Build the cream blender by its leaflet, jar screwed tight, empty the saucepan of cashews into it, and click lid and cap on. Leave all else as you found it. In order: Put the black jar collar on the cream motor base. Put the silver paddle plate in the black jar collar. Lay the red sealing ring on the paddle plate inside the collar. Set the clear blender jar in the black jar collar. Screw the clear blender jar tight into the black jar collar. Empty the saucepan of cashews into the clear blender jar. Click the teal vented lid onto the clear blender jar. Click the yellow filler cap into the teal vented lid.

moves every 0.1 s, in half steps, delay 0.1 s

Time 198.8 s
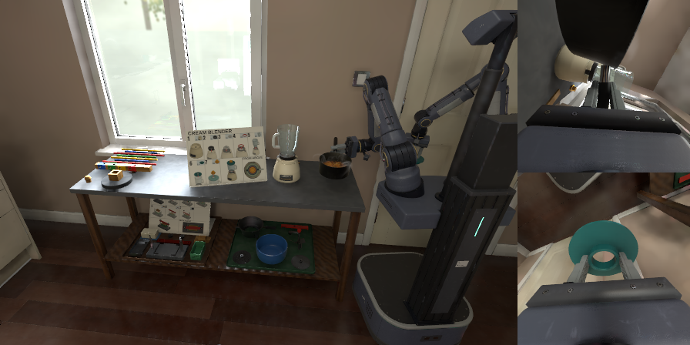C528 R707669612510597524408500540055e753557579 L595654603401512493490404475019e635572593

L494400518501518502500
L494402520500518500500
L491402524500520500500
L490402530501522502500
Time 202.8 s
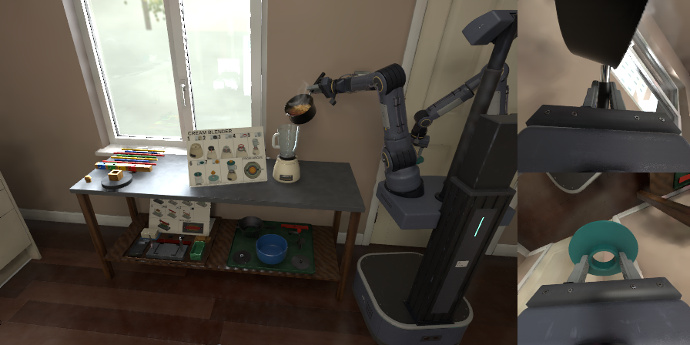C528 R707669612510597524408500540055e753557579 L566588644423525558443432454019e623554534

L493474488509500492500
L492478486508500490500
L491478485510500489500
L491480485511500491500
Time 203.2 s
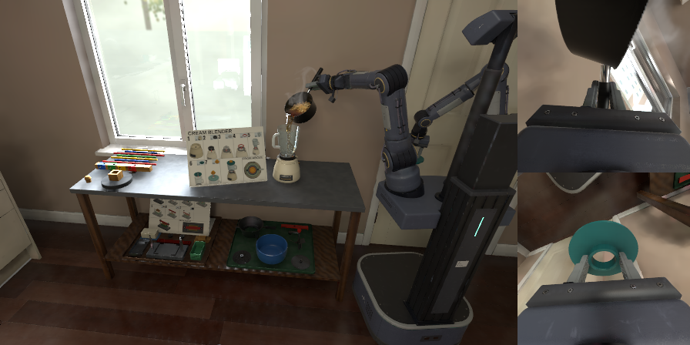C528 R707669612510597524408500540055e753557579 L564584642425527561437442449019e623554530

L492482486511500491500
L490484487508500490500
L492484486510500489500
L492486486511500491500
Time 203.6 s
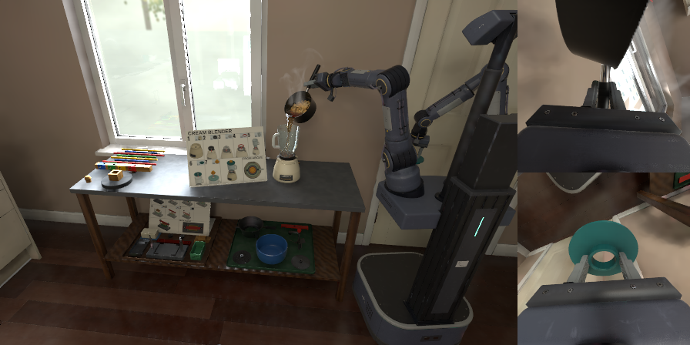C528 R707669612510597524408500540055e753557579 L561581639428530563432453444019e624554526

L491488485510500489500
L489490486510500489500
L489488486510500489500
L491488485510500489500
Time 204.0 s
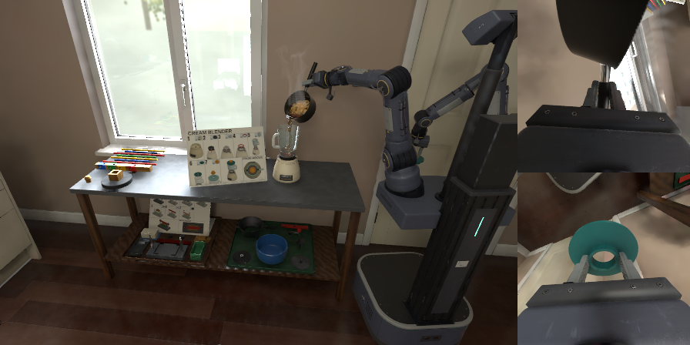C528 R707669612510597524408500540055e753557579 L559580637431531565428463441019e624555524

L489488483510500489500
L488490484513498490500
L488492484513498490500
L487494482512500488500
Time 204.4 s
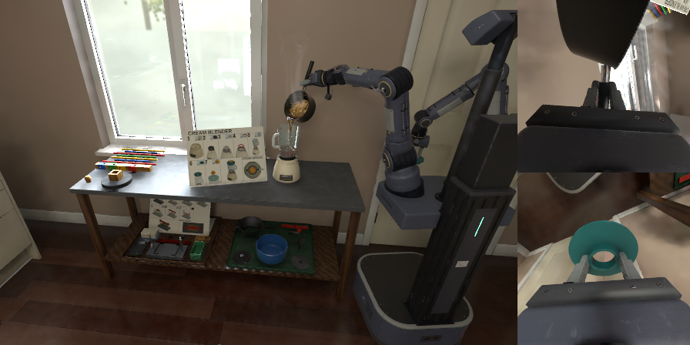C528 R707669612510597524408500540055e753557579 L555579634433531568426476438019e624555522

L486492481512500488500
L486492481513500487500
L483494480515500486500
L478496476516500483500
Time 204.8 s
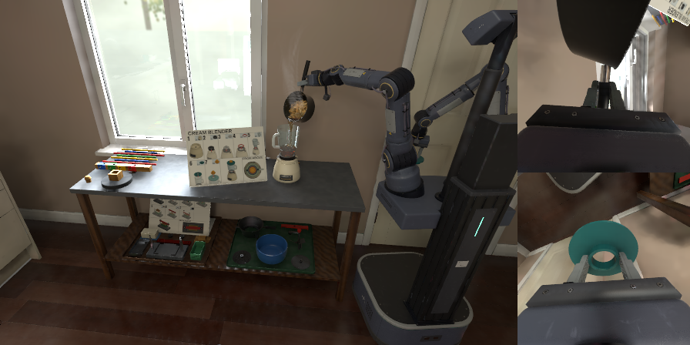C528 R707669612510597524408500540055e753557579 L552579631436531570424487436019e624555520

L476496473517500482500
L476498473517500482500
L475500471517500482500
L476500473516500481500
